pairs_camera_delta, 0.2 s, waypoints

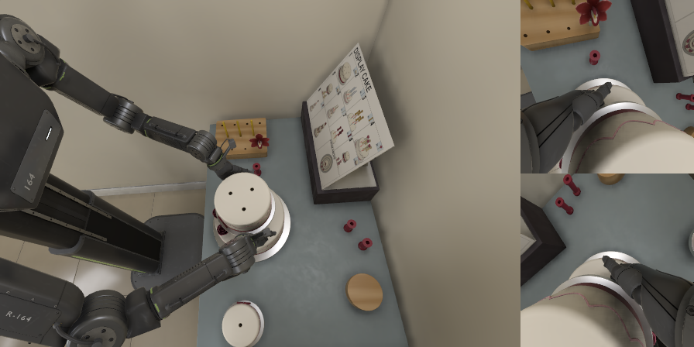R -13 150 788, -5 -61 79, 39 71 58, 0, tips 54 80 67, 19 68 88, 4 71 93, -11 66 89, -27 57 76. L -56 49 843, 57 82 0, -7 5 -100, 0, tips 54 -80 67, 20 -67 88, 4 -71 93, -11 -66 89, -26 -57 76. Base. Camera 953, -7 -46 -89

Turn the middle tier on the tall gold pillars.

R: position x=+0 y=-7 z=-12 rotation rx=-0.1 ry=-0.1 rz=-0.4 thumb thumb_x=+0 thumb_y=+0 thumb_z=+0 index index_x=+0 index_y=+0 index_z=+0 middle middle_x=+0 middle_y=+0 middle_z=+0 ring ring_x=+0 ring_y=+0 ring_z=+0 little little_x=+0 little_y=-1 little_z=+0 | L: position x=-1 y=-6 z=-12 rotation rx=+0.0 ry=-0.3 rz=-0.5 thumb thumb_x=+0 thumb_y=+1 thumb_z=+0 index index_x=+0 index_y=+0 index_z=+0 middle middle_x=+0 middle_y=+0 middle_z=+0 ring ring_x=+0 ring_y=-1 ring_z=+0 | base forward=+0 left=+0 turn_left=+0.0
